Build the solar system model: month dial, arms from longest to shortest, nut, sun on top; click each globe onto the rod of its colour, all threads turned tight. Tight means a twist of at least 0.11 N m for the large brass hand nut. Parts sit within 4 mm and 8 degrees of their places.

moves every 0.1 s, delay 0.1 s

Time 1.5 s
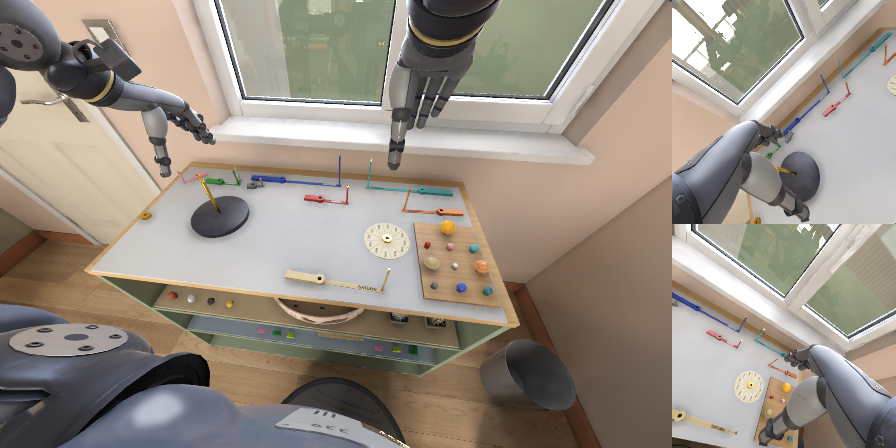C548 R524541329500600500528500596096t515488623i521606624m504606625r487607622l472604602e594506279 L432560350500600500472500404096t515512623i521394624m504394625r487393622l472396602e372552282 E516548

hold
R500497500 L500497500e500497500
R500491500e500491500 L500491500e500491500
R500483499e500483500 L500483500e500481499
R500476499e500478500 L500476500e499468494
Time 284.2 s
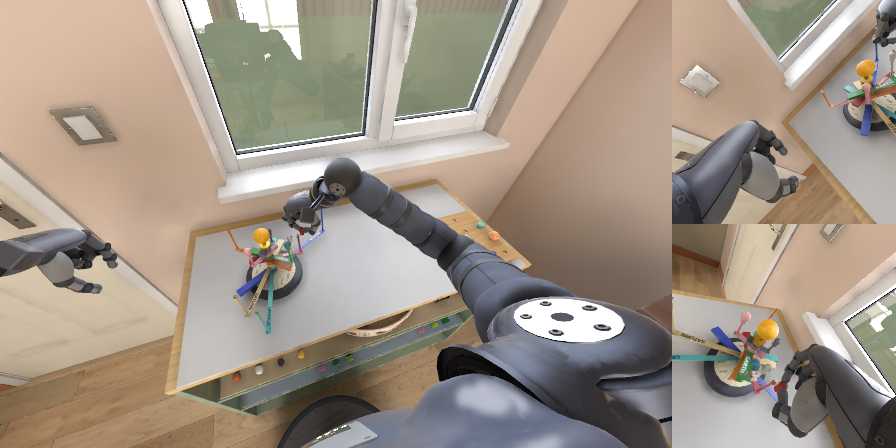C546 R479612354498600501411498546004t518533606i519558608m507545563r490543556l478542551e570603327 L396591307500600502511502401020t515478625i515428626m506457574r490460566l479461560e370578216 E474546

R495501501
R491501501
R492502501
R496504500
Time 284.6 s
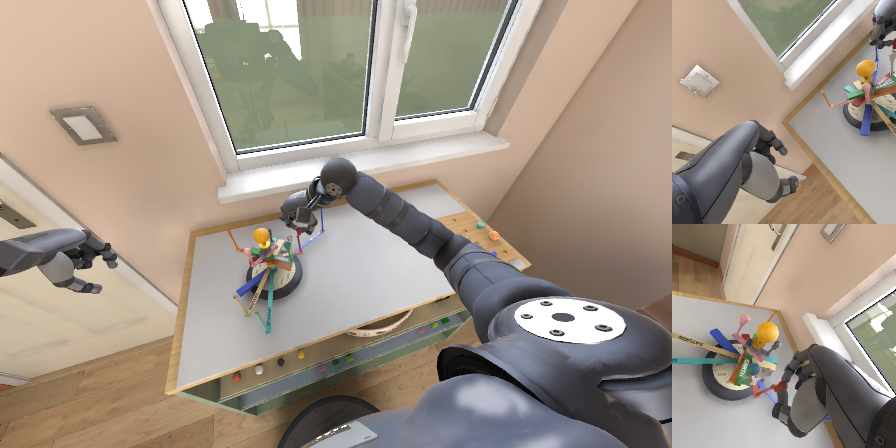C546 R477612355498600501411498546004t518533606i519558608m507545563r490543556l478542551e568603328 L396591307500600502511502401020t515478625i515428626m506457574r490460566l479461560e370578216 E474546

R499504500
R500505500
R502506501
R504506501
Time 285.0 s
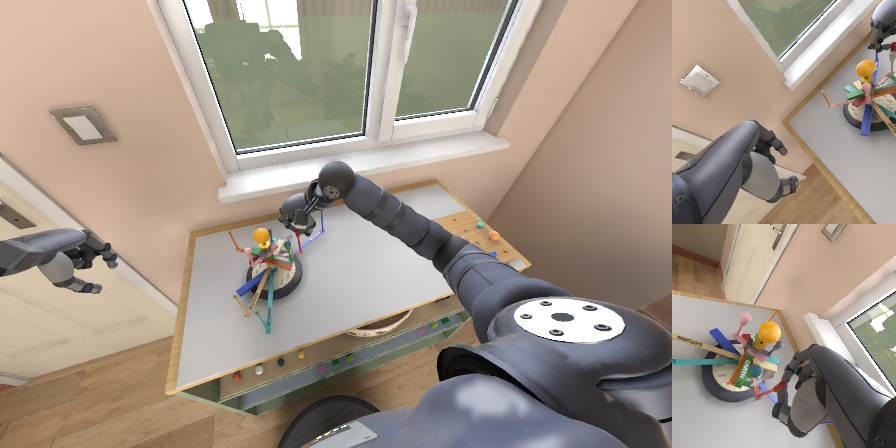C546 R477615355498600501411498546004t518533606i519558608m507545563r490543556l478542551e568604327 L396591307500600502511502401020t515478625i515428626m506457574r490460566l479461560e370578216 E474546

R504503501t502506497i501492495
R502501500
hold
hold
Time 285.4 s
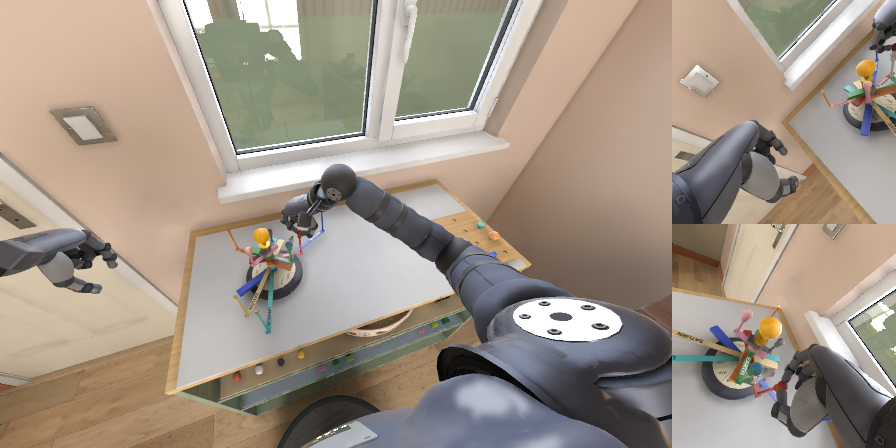C546 R478616355498600501411498546004t519533606i519558608m507545563r490543556l478542551e569604327 L396591307500600502511502401020t515478625i515428626m506457574r490460566l479461560e370578216 E474546

R498498499
R496496499t500505498i500494497
Rt500502499i500498499
Rt500499500i500501500
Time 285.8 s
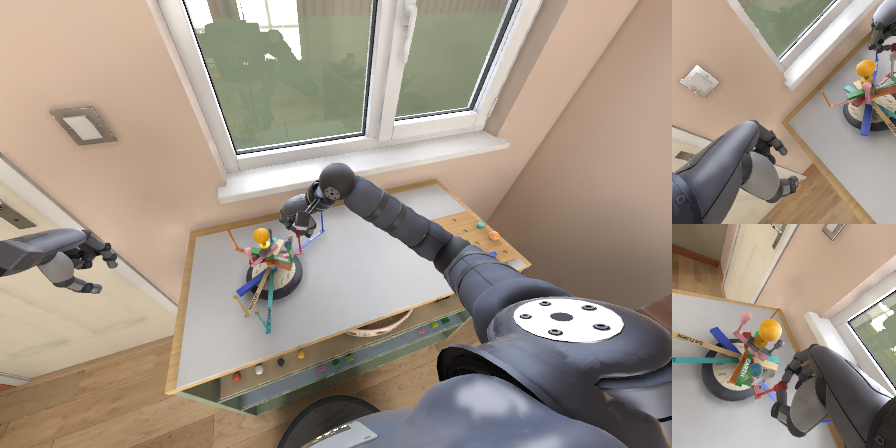C546 R477615355498600501411498546004t519533607i519558608m507545563r490543556l478542551e568604327 L396591307500600502511502401020t515478625i515428626m506457574r490460566l479461560e370578216 E474546

R500499500t500498500i500502500
Rt500497500i500502500
hold
hold
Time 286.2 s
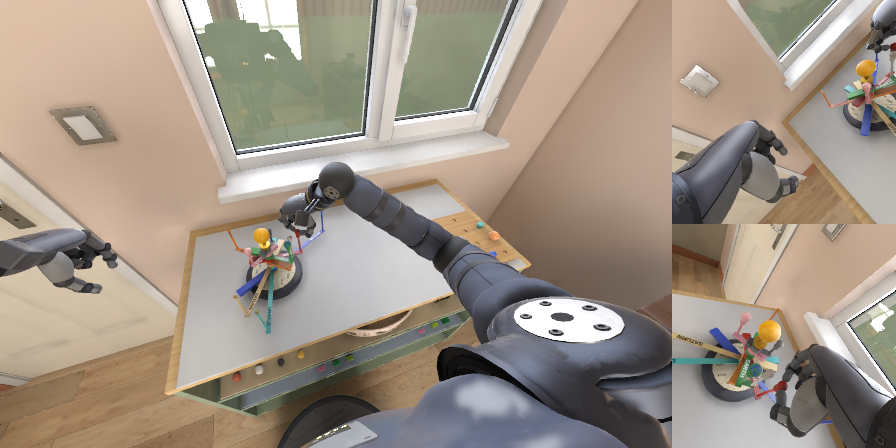C546 R476615355498600501411498546008t519530607i519561608m507545563r490543556l478542551e568604327 L396591307500600502511502401020t515478625i515428626m506457574r490460566l479461560e370578216 E474546

R500496500t499501500i500502500m500499504r500498504l500498502
R500492500t498505500i500495500m499498511r500497510l501497508
R500492499t498505500
R500494499t499505500i500494500
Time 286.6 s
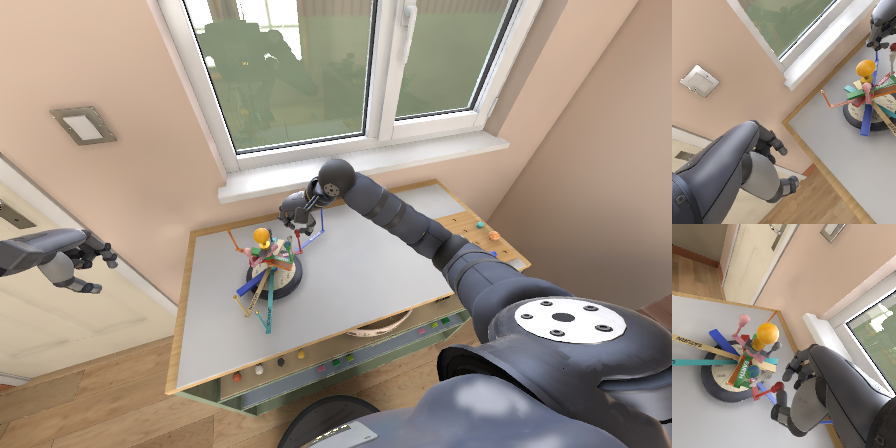C546 R476612355498600501411498546004t518533607i519559609m506543570r490540562l479539556e567603328 L396591307500600502511502401020t515478625i515428626m506457574r490460566l479461560e370578216 E474546

Ri500494500r500500502
Ri500494499
R500500500t500502500
Rt500503500
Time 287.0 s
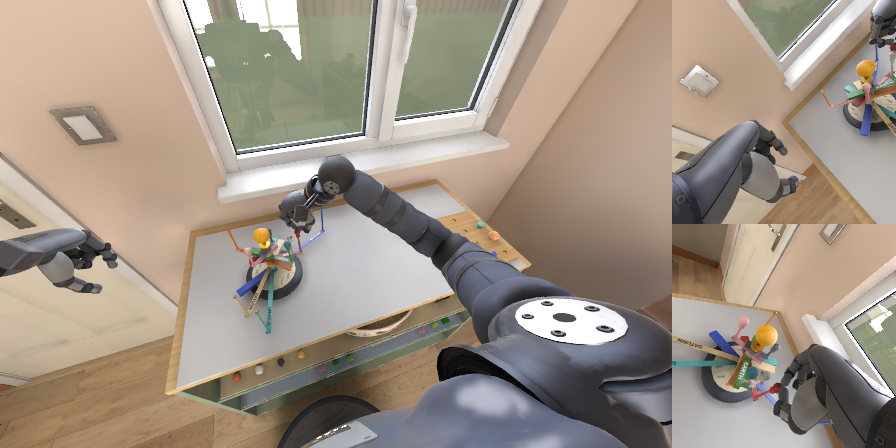C546 R476611355498600501411498546000t517536607i519553608m506543574r490540566l479539559e567603328 L396591307500600502511502401020t515478625i515428626m506457574r490460566l479461560e370578216 E474546

R500501500t500503500
R502504501t500505500
R505508501t500502499
R505511501t501507495i502492495m500501500r500500499
R503513500t503517488i504483488m500500498r500500497l500501498
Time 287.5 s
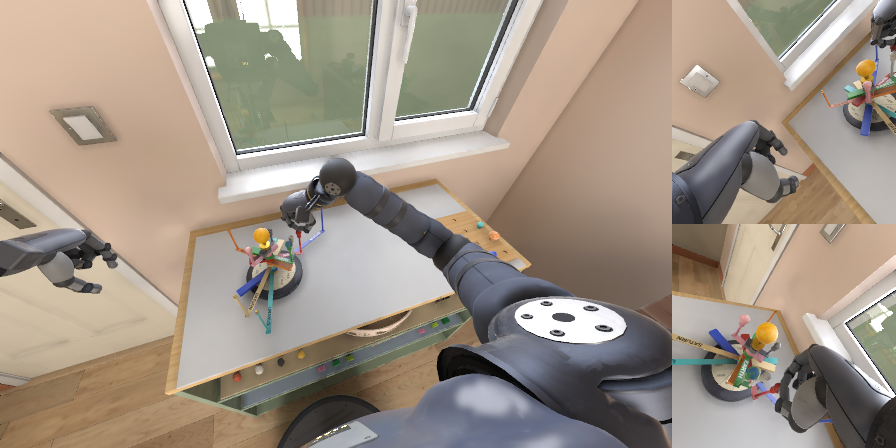C546 R478613355498600501411497546000t517540607i519552608m506543574r490540566l479539559e569604327 L396591307500600502511502401020t515478625i515428626m506457574r490460566l479461560e370578216 E474546

R502516500500500499500t505524482i506478482m500500497l501500497
R502518501m500500497r500500497l501500497
R501518501m500500497r500500497l501500497
R501515500i505478483m500500497r500500497
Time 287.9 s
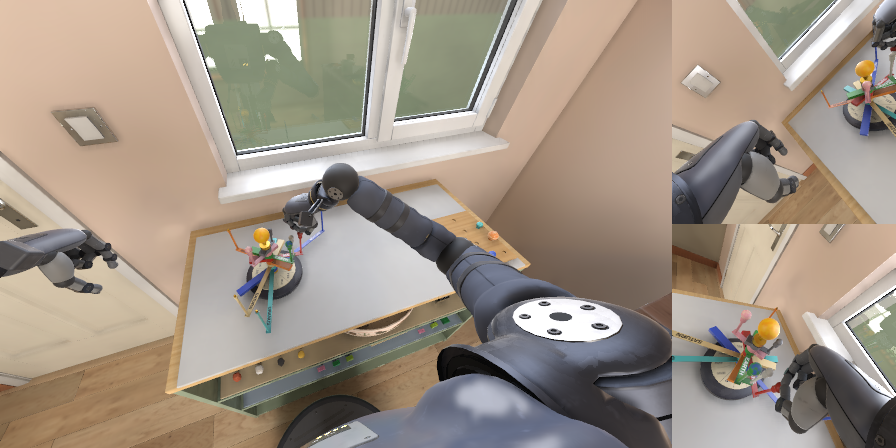C546 R478615356497600502411496546000t517541605i520551606m506543571r490540563l479539557e570604327 L396591308500600502511502401020t515478625i515428626m506457574r490460566l479461560e370578217 E474546

R500507500m500500497r500500497l500500498
R498499500l500500498
R496493499t503517489i503485489m501500500r499500500l501500500
R495489498t501504497i500499497m500500504r500501504l500500503
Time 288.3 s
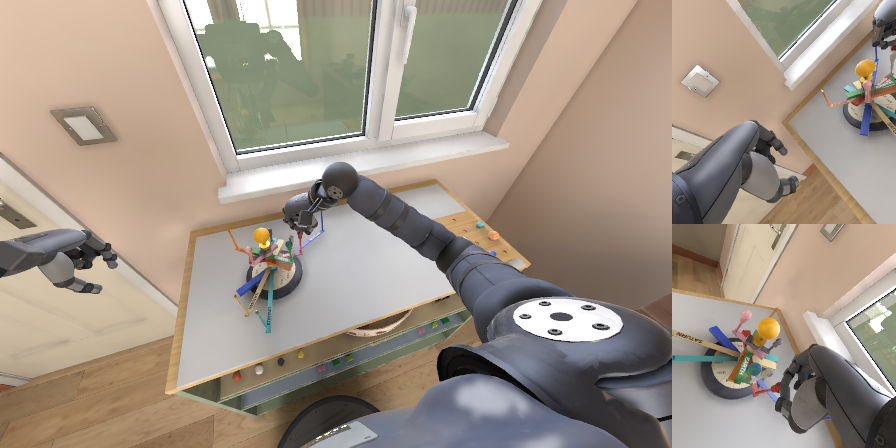C546 R478614355498600501411498546000t517541606i520550607m506543567r490540559l479539554e568603328 L396591307500600502511502401020t515478625i515428626m506457574r490460566l479461560e370578216 E474546

R496491498t500493501i498510501m500500505r500500504
R498495499t500492501i498511501m500501504r500499503l500499503
Rm500500502r500500502l500500502
Rm500500502r500500502l500500502
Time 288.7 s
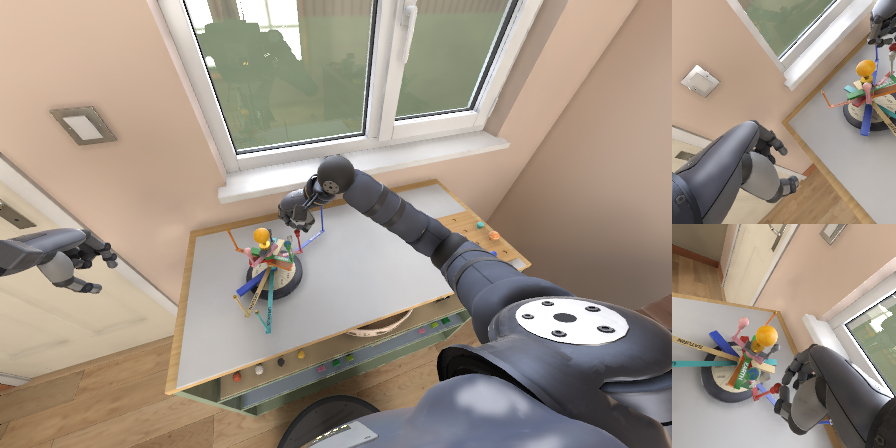C546 R476611355498600501411498546000t517536606i518558607m506543572r490540563l479539557e567603329 L396591307500600502511502401020t515478625i515428626m506457574r490460566l479461560e370578216 E474546

R502500501
R510500502r500500502l500500502
R521499503l500500501
R535501505500502500500
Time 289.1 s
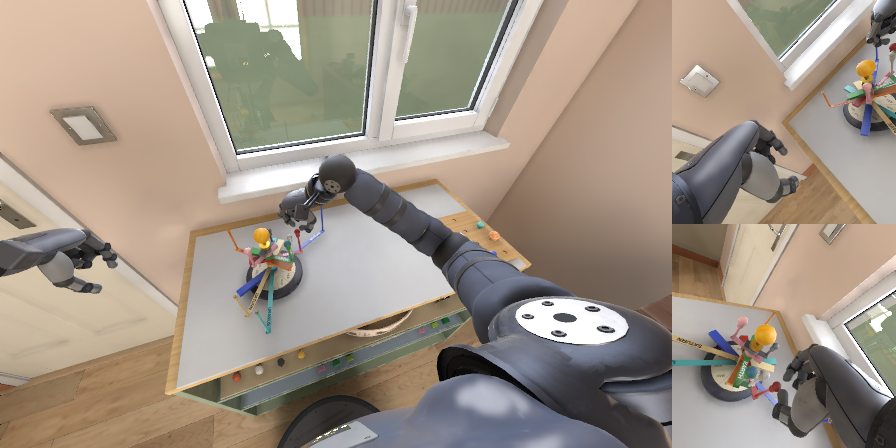C546 R478611355499600501411498546005t517533606i518561608m507543574r490540565l479539559e568602328 L396591307500600502511502401020t515478625i515428626m506457574r490460566l479461560e371578216 E474546

R546505508500505500500t500495500i499504500
R552507509500508500500t499488501i498512500
R553507508500510500500t498486501i498514500
R553508508500512500500t499489502e547490474
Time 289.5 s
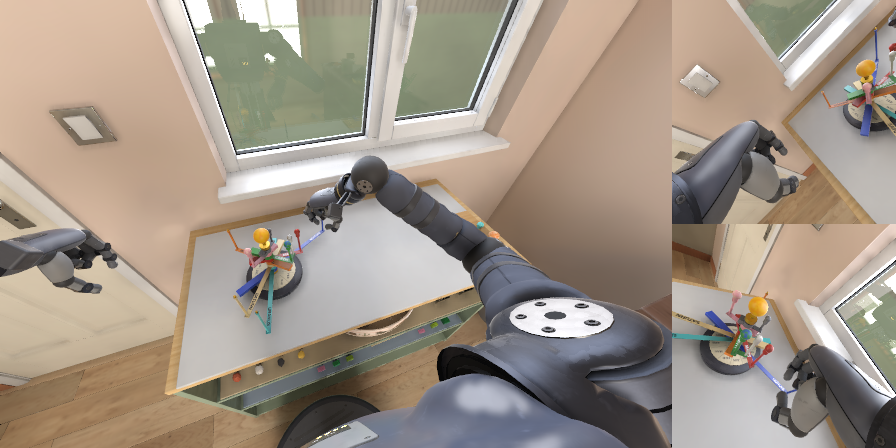C546 R496613358498600502415498552012t517528607i517566608m507543574r490540566l479539560e585601323 L396591307500600502511502401020t515478625i515428626m506457574r490460566l479461560e370578216 E474546

R553508509500512500500t499495500e545487472
R553508509500512500500t500498499
R553509509500513500500
R553509509500513500500
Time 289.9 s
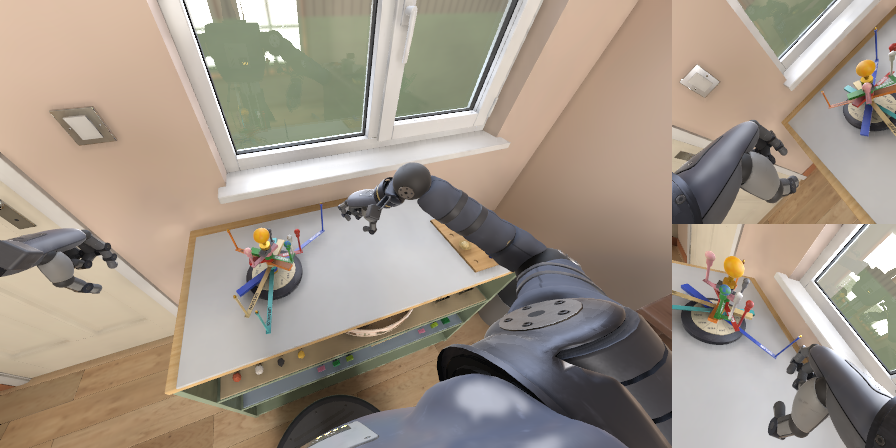C546 R522616363498600502427497568028t516517607i516576608m507543574r490540566l479539560e610591307 L396591307500600502511502401020t515478625i515428626m506457574r490460566l479461560e370578216 E474546

R552509509499512499500e532474471
R552509508499512499500e519498467
R552509508500513500500e510516464
R554510508500513500500e506518466
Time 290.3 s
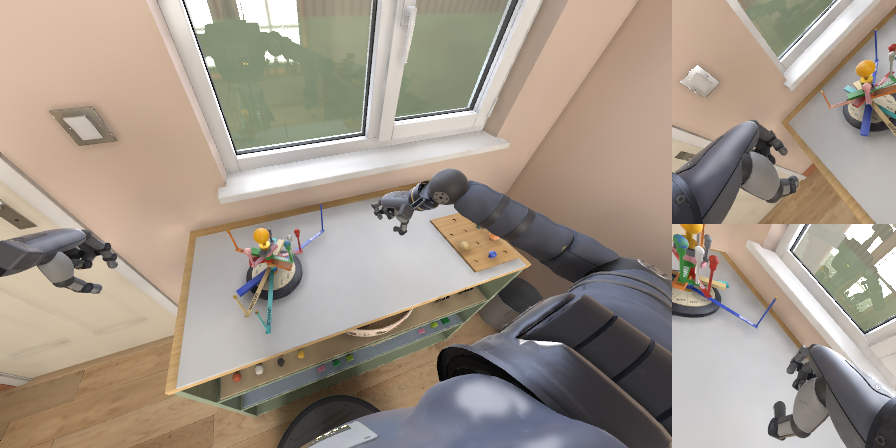C546 R542620366498600502439498579028t516517607i516576608m507543574r490540566l479539560e619586297 L396591307500600502511502401020t515478625i515428626m506457574r490460566l479461560e370578216 E474546

R555510509500513499500
R554510508500513499500
R554510508499513499500
R554510508499513499500
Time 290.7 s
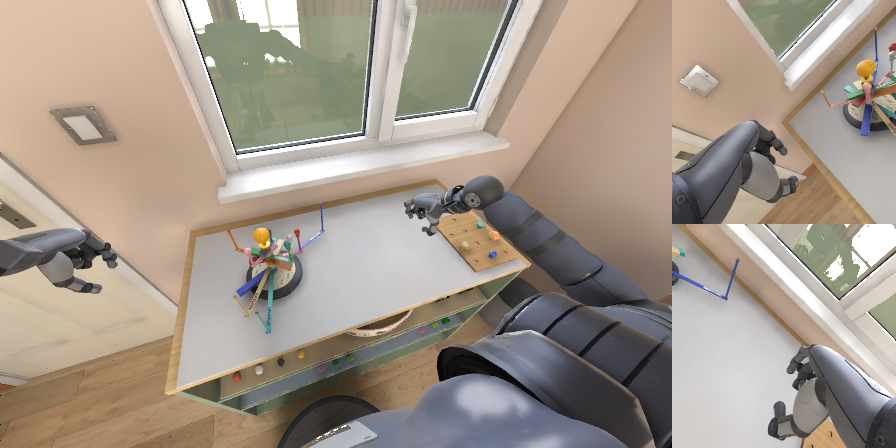C546 R565623370498600503455497589028t516517607i516576608m507543574r490540566l479539560e621593284 L396591307500600502511502401020t515478625i515428626m506457574r490460566l479461560e370578216 E474546

R553510509500513499500
R553510509500512499500
R553509508500512500500
R552509508500513500500
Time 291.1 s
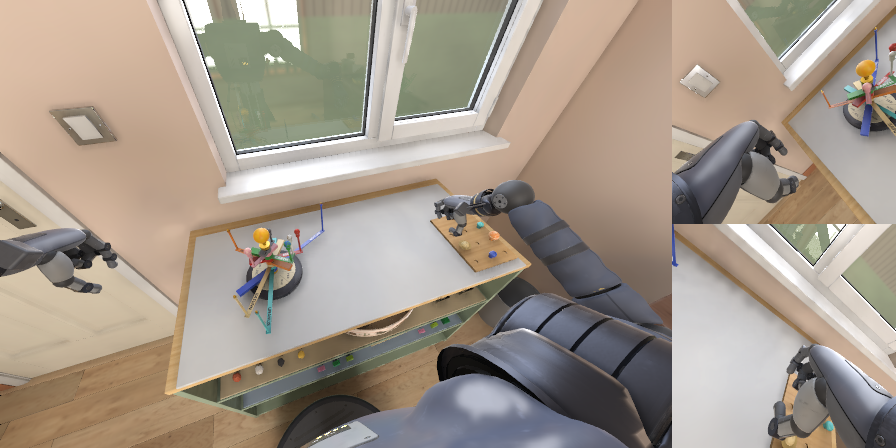C546 R588627374499600502473498596028t516517607i516576608m507543574r490540566l479539560e621597277 L396591307500600502511502401020t515478625i515428626m506457574r490460566l479461560e370578216 E474546

R552510508500513499500
R553510509500513499500
R552511509500512499500e502496503
R552512509500512499500
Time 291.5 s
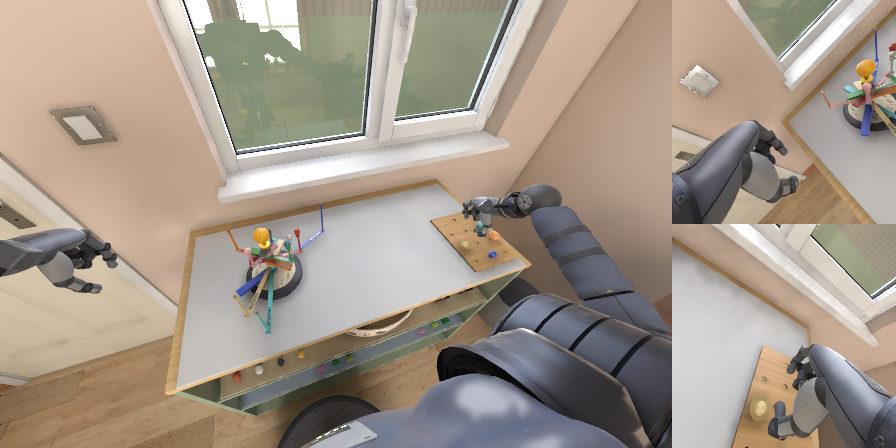C546 R611631378499600502492498600028t516517607i516576608m507543574r490540566l479539560e620598275 L396591307500600502511502401020t515478625i515428626m506457574r490460566l479461560e370578216 E474546

R551514508500511499500
R546518507500508500500
R538520507500504500500
R524519505
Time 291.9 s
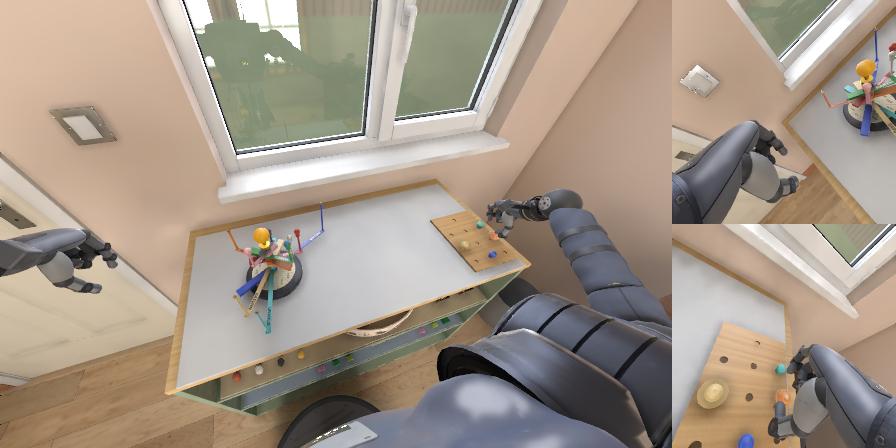C546 R633638381499600502507498600028t516517607i516576608m507543574r490540566l479539560e621597278 L396591307500600502511502401020t515478625i515428626m506457574r490460566l479461560e370578216 E474546

R511516502501501499500
R503510500
hold
hold
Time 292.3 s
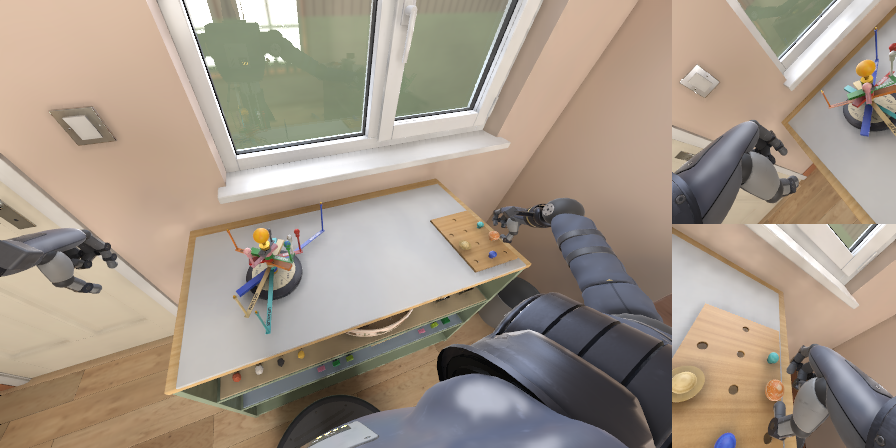C546 R640645383500600502509498600028t516517607i516576608m507543574r490540566l479539560e620597281 L396591307500600502511502401020t515478625i515428626m506457574r490460566l479461560e370578216 E474546

hold
R500504500
R500508500
R500510500
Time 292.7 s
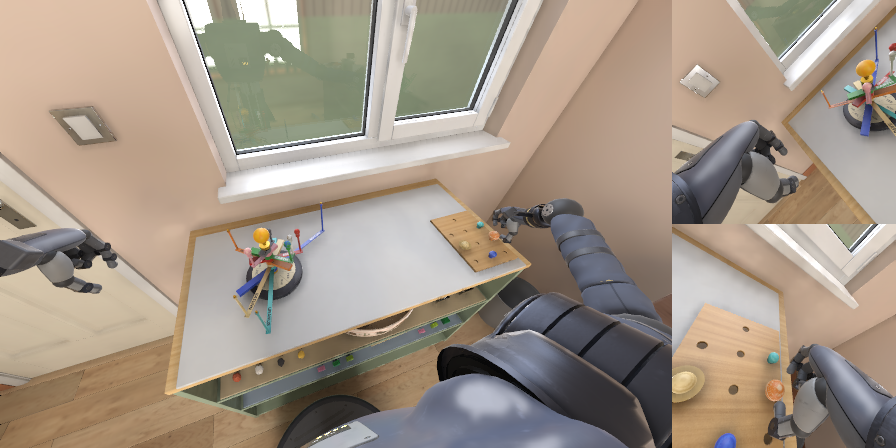C546 R640645383500600502509498600028t516517607i516576608m507543574r490540566l479539560e619598281 L396591307500600502511502401020t515478625i515428626m506457574r490460566l479461560e370578216 E474546

R500509501
R499509501
R499509500
hold
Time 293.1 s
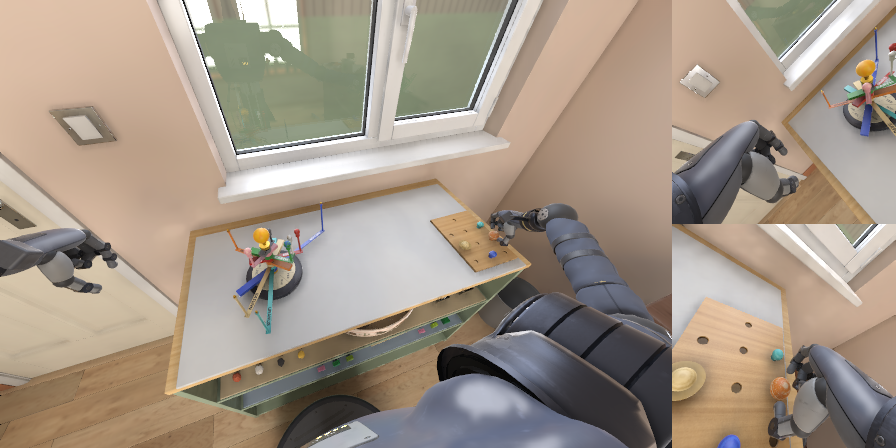C546 R639649383500600502509498600028t516517607i516576608m507543574r490540566l479539560e618599281 L396591307500600502511502401020t515478625i515428626m506457574r490460566l479461560e370578216 E474546

hold
hold
Rt501505500i501495500
hold
Ri501495500
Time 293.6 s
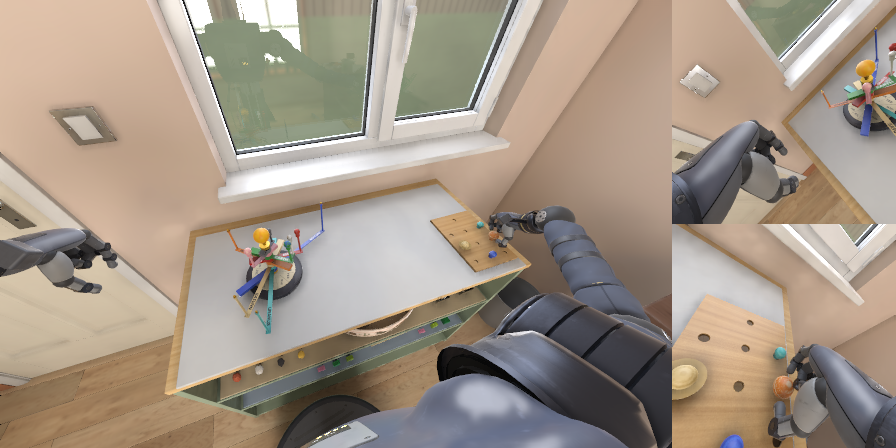C546 R639651383500600502509498600027t516518607i516575608m507543574r490540566l479539560e618600281 L396591307500600502511502401020t515478625i515428626m506457574r490460566l479461560e370578216 E474546

Rt500502500i500495500
Rt500502500i500495500
Ri500495500
Rt501503500i501495500
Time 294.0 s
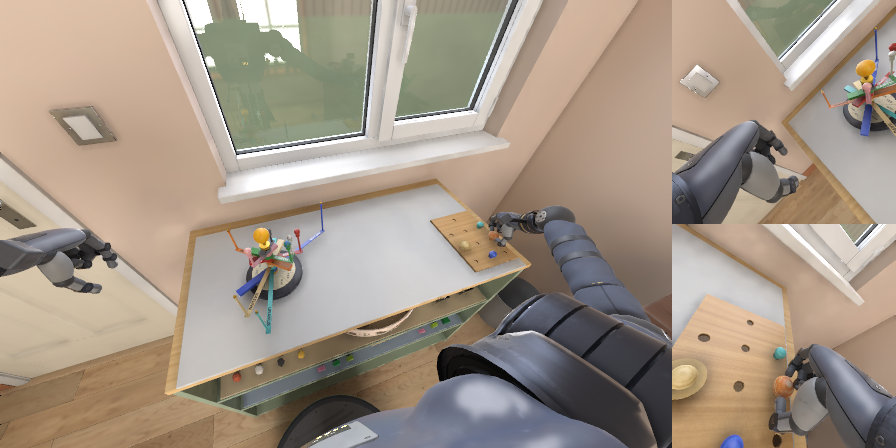C546 R639651383500600502509498600018t517523607i517568608m507543574r490540566l479539560e618600281 L396591307500600502511502401020t515478625i515428626m506457574r490460566l479461560e370578216 E474546

Rt500501499i500498499
Rt500504498i501496498m500500498r500501498l500501498
Rt500507497i501494496m500500497r500500497l501500497
R500495500m500500497l501501497
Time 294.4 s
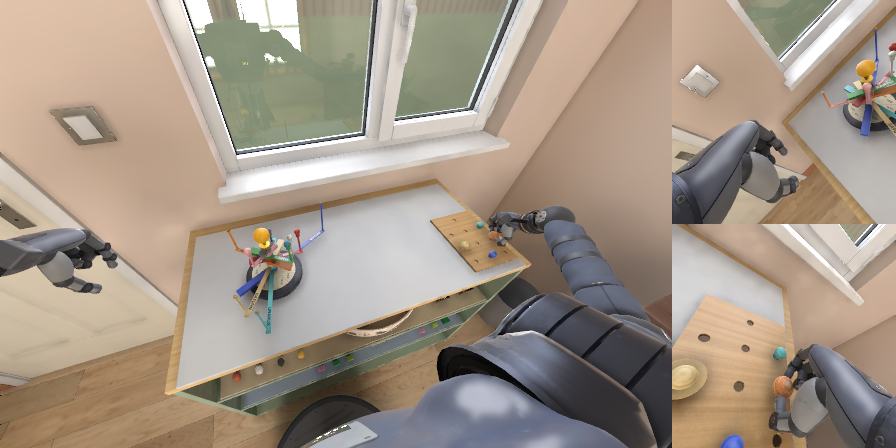C546 R639651383500600502509498600016t517524606i517566608m507543573r490540565l478539559e618600281 L396591307500600502511502401020t515478625i515428626m506457574r490460566l479461560e370578216 E474546

R500485500t500508498i501491497m500500497r500500497l501501497
R490478502m500500497r500500497
R472478505500499500500m500500497r500500497l500500498
R457481509m500500497r500500497l500500498
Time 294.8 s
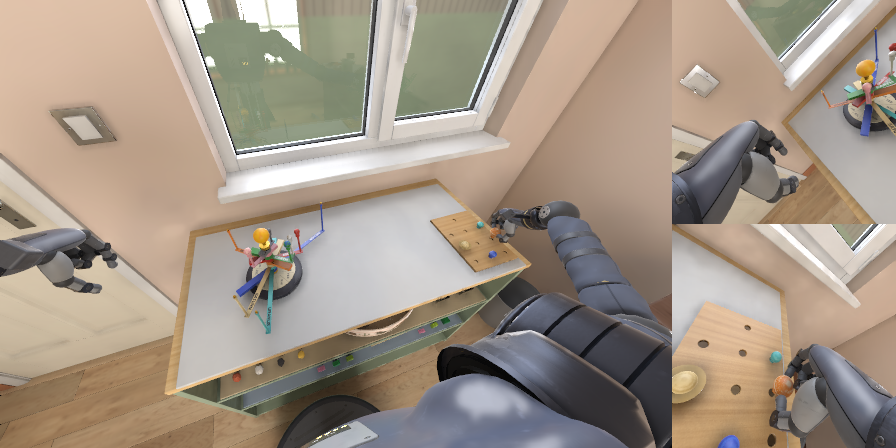C546 R638646383500600502509498600015t517525607i517566608m507543569r490540562l479540555e619598281 L396591307500600502511502401020t515478625i515428626m506457574r490460566l479461560e370578216 E474546

R450484510499498500500
R449486511499497500500m500500497r500501497l500501498e500496509
R449488511500497500500e499496511
R449489510500497500500
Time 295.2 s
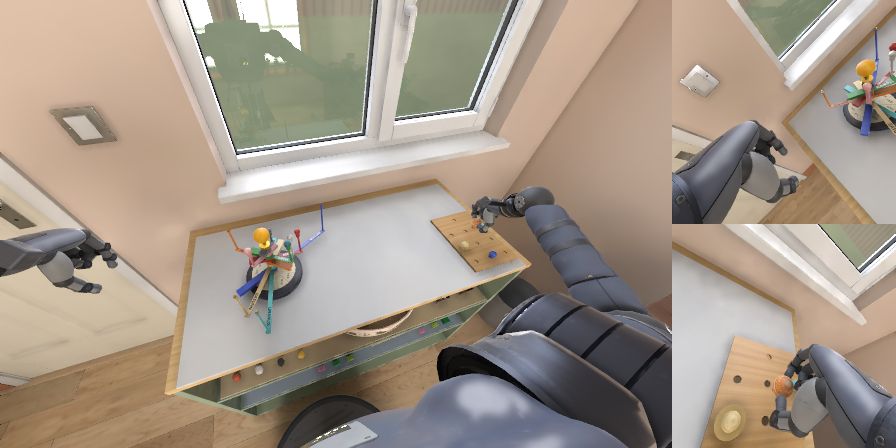C546 R618638387500600502506498600015t517525607i517566608m507544566r491540559l479540553e619597283 L396591307500600502511502401020t515478625i515428626m506457574r490460566l479461560e370578216 E474546

R448488509500497501500m500501498r499501499l500501498
R448488508500497501500
R448489507500497500500
R448488505500496500500m500501499r500501499
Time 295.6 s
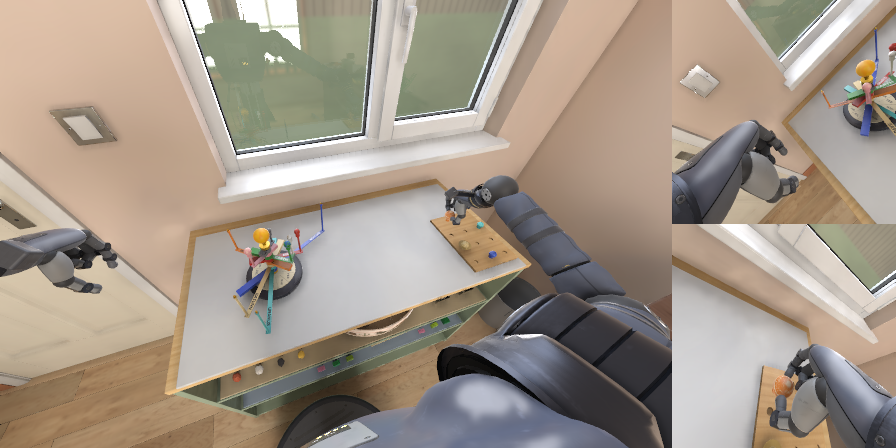C546 R592633391500600502501498600015t517525607i517566608m507544563r490542557l478542551e617596292 L396591307500600502511502401020t515478625i515428626m506457574r490460566l479461560e370578216 E474546

R447488504500496501500
R447488502500497501500
R447488501500497500500
R447488500500497500500
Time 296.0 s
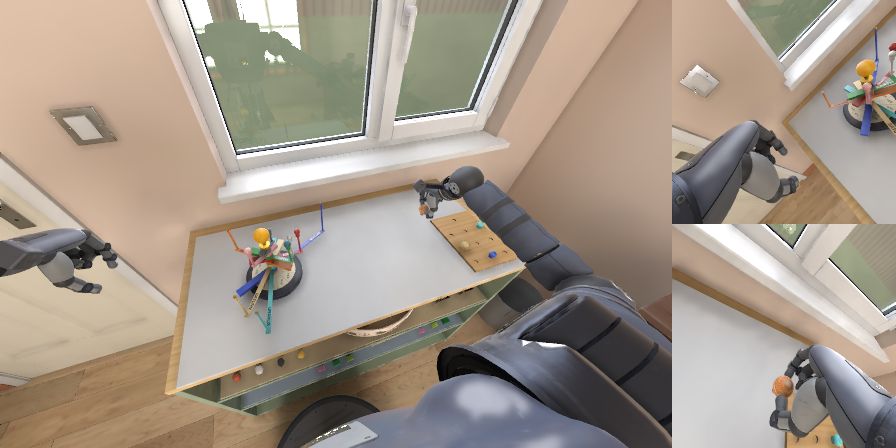C546 R572628393500600502497498600016t517525607i517566608m507545562r490542556l478542551e613596299 L396591307500600502511502401020t515478625i515428626m506457574r490460566l479461560e370578216 E474546

R448488499500497501500
R448488497500497501500
R448488496500496501500
R448488495500496500500
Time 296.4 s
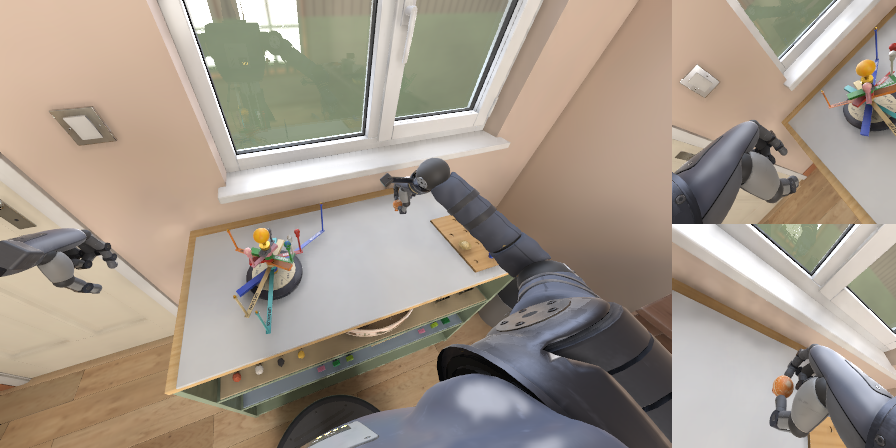C546 R550623392500600502492498600016t517525607i517566608m507545562r490542556l478542551e602600309 L396591307500600502511502401020t515478625i515428626m506457574r490460566l479461560e370578216 E474546

R448488494500497500500
R448488493500497500500
R448488492500497501500
R448489491500497501500
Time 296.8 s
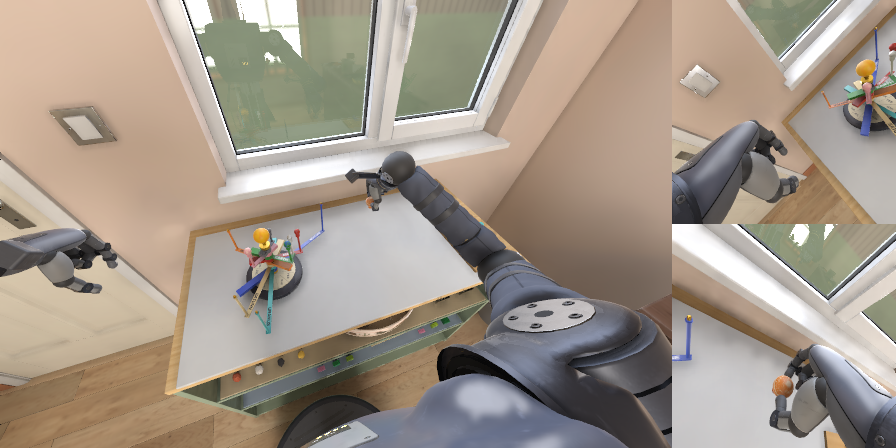C546 R527618390500600502487498599016t517525607i517566608m507545562r490542556l478542551e588604319 L396591307500600502511502401020t515478625i515428626m506457574r490460566l479461560e370578216 E474546

R449489490500497500500
R449488489500497500500
R449488488500496500500
R449488486500496500500
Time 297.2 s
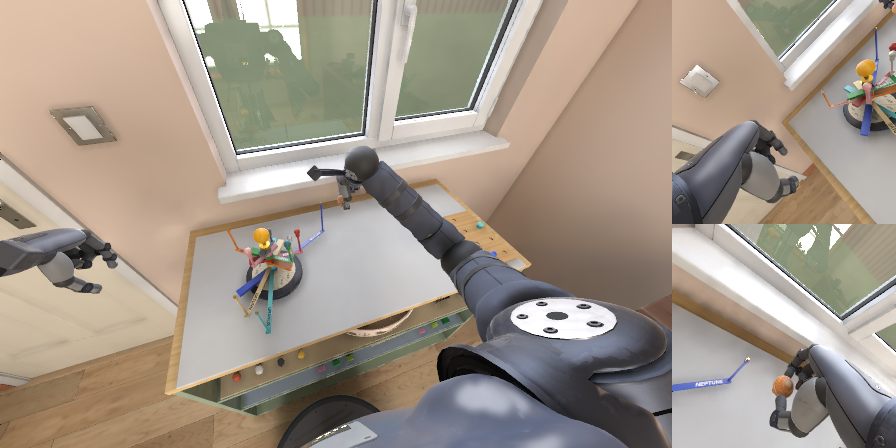C546 R505613385500600502483498599016t517525607i517566608m507545562r490542556l478542551e570605326 L396591307500600502511502401020t515478625i515428626m506457574r490460566l479461560e370578216 E474546

R450489485500497500500
R450489484500497500500
R451488482500497501500
R452488480500497501500
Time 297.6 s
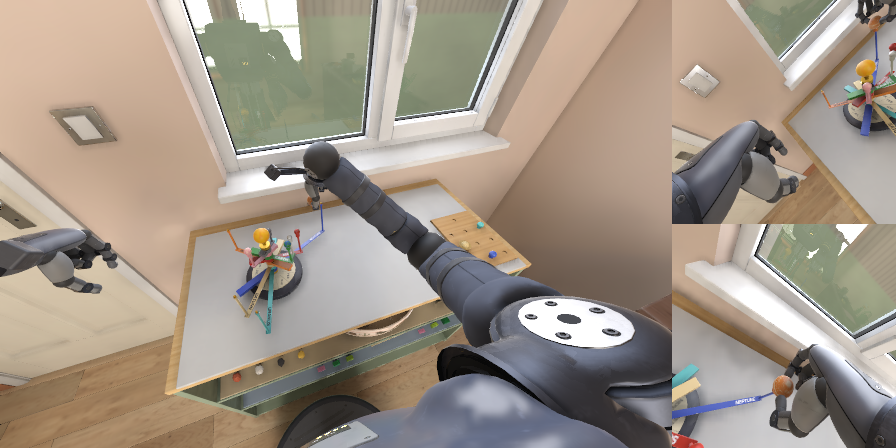C546 R480607378500600502477498597016t517525607i517566608m507545562r490542556l478542551e547603330 L396591307500600502511502401020t515478625i515428626m506457574r490460566l479461560e370578216 E474546

R452489479500497500500
R451490479501497500500e465484504
R451492478500497500500e472475509
R452495479500497500500e475470510
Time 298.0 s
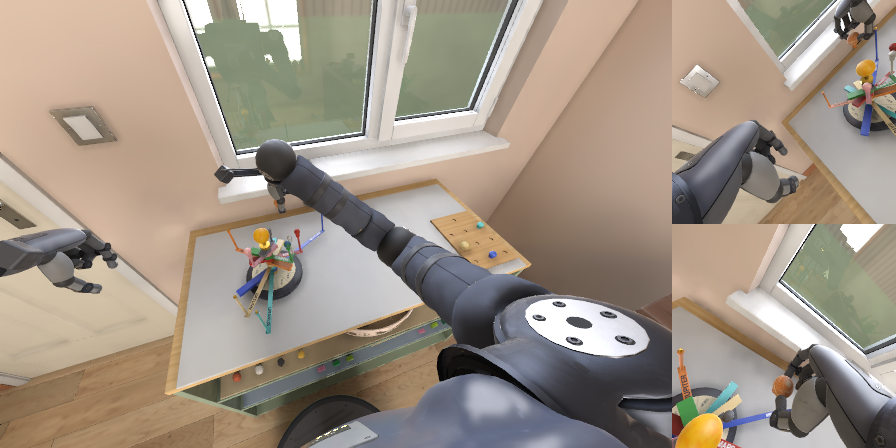C546 R461603370500600502474498596016t517525607i517566608m507545562r490542556l478542551e535599331 L396591307500600502511502401020t515478625i515428626m506457574r490460566l479461560e370578216 E474546

R452499479500497501500e474469508
R454505481e475471505
R459513485e475481499
R470517490e479494494
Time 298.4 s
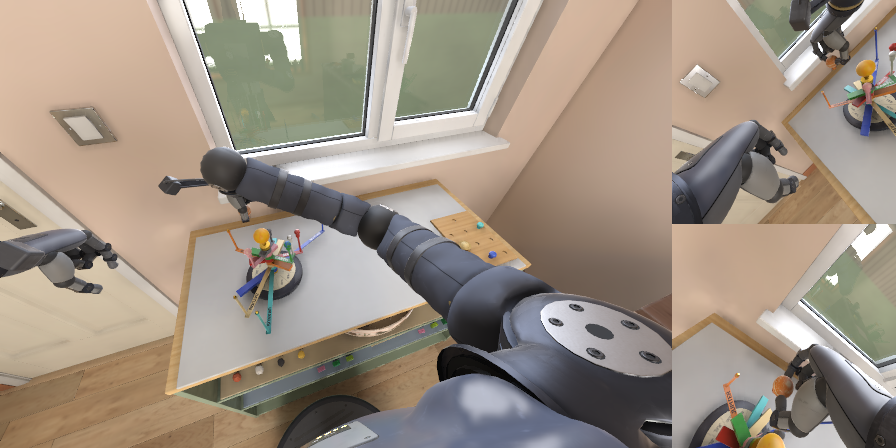C546 R441603361500600502470498595016t517525607i517566608m507545562r490542556l478542551e523586334 L396591307500600502511502401020t515478625i515428626m506457574r490460566l479461560e370578216 E474546

R482517494
R492512498
R498505499500499500500
hold
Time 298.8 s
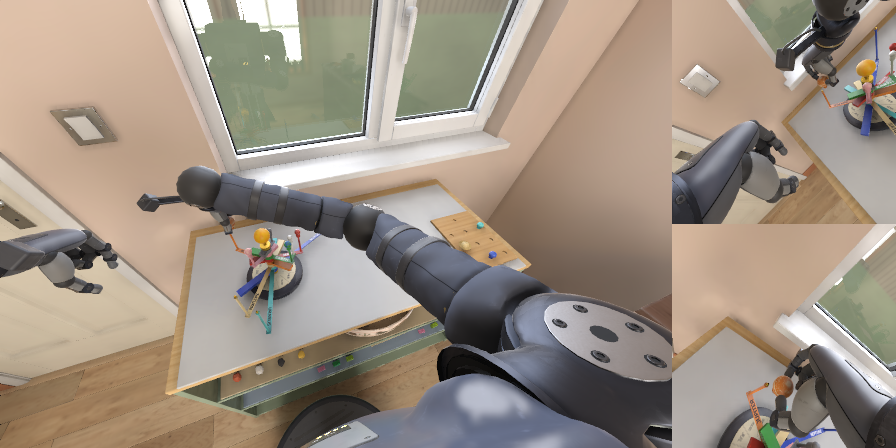C546 R431610358499600502470498595016t517525607i517566608m507545562r490542556l478542551e517585332 L397591307500600502511502401020t515478625i515428626m506457574r490460566l479461560e371578216 E474546

hold
hold
R495501502
R491501502
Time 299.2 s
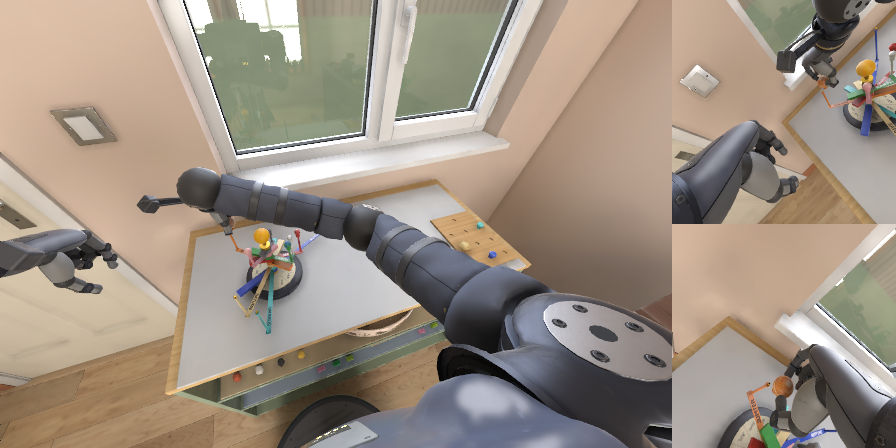C546 R431610358500600502469498595016t517525607i517566608m507545562r490542556l478542551e517586332 L396591307500600502511502401020t515478625i515428626m506457574r490460566l479461560e370578216 E474546

R492502501
R495503500
R499504500
R500505501
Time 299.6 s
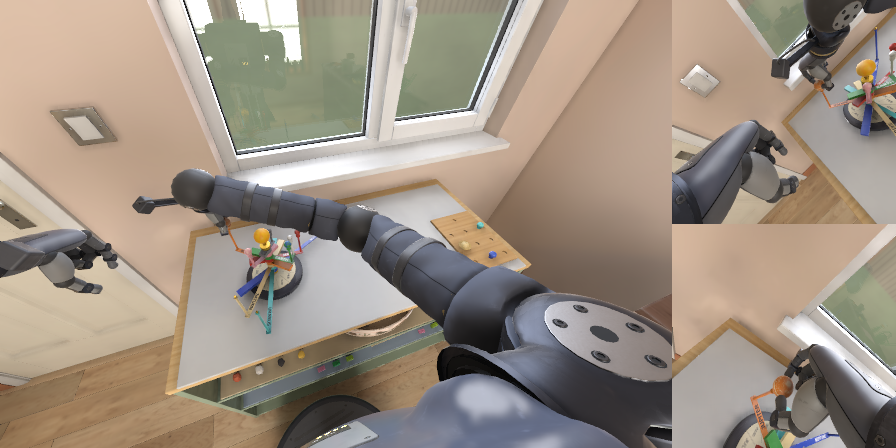C546 R428612358500600502469498595016t517525607i517566608m507545562r490542556l478542551e514585331 L396591307500600502511502401020t515478625i515428626m506457574r490460566l479461560e371578216 E474546

R498507501
R496507501
R497505501
hold
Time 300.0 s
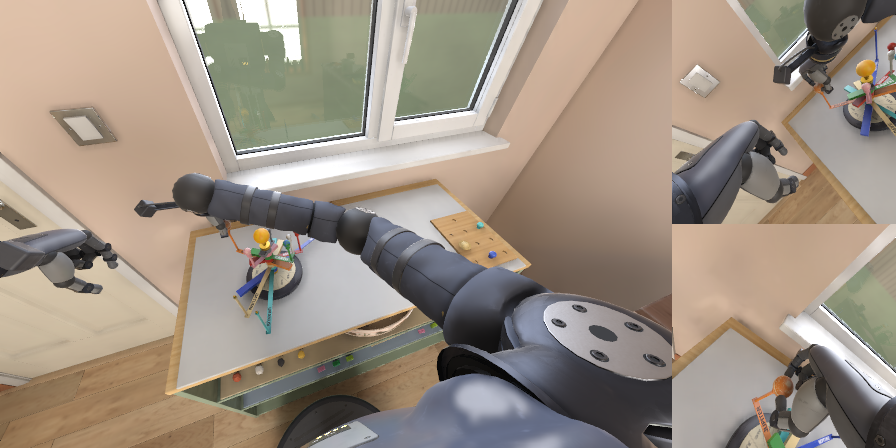C546 R427614359500600502469498595016t517525607i517566608m507545562r490542556l478542551e514586330 L396591307500600502511502401020t515478625i515428626m506457574r490460566l479461560e371578216 E474546

hold
R500500500
R500500500
R502497499
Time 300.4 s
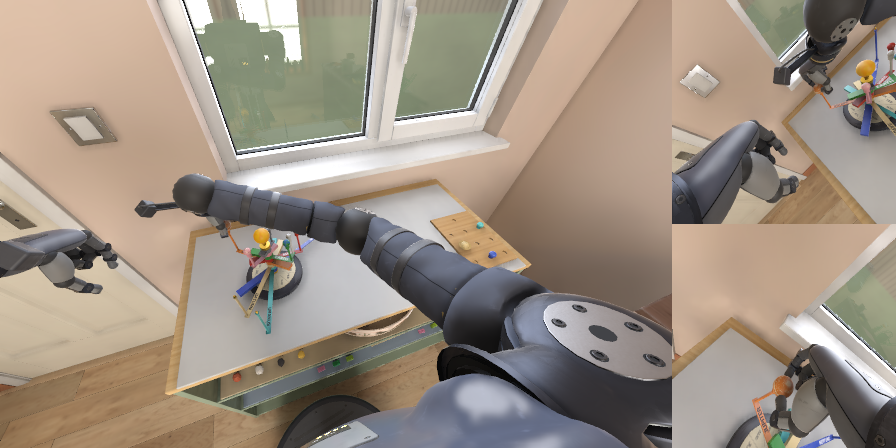C546 R427614359500600502469498595016t517525607i517566608m507545562r490542556l478542551e513586330 L396591307500600502511502401020t515478625i515428626m506457574r490460566l479461560e370578216 E474546

R505495498t500505498i501493498r500501500
R504496499t500502499i500498499r500501500
R502498500t500499500i500501500r500499500
Rt500497500i500502500r500499500
